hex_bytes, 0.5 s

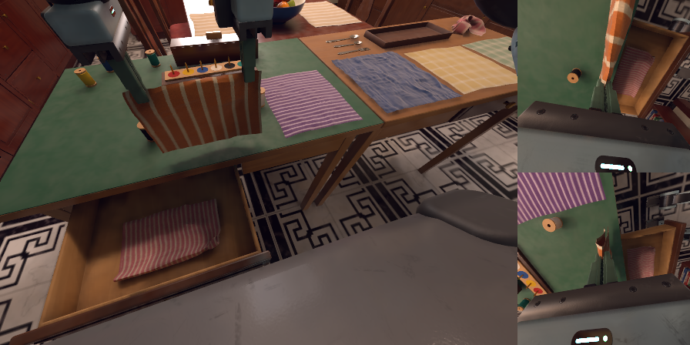R -20 176 340, -1 100 -1, 29 0 -96, 2. L -207 179 279, -1 100 0, 30 0 -95, 2. Base. Camera 1132, 0 84 54, 100 0 0

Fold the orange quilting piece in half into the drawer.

8018787F9800800800FC58068837FE800800800FEA800800800
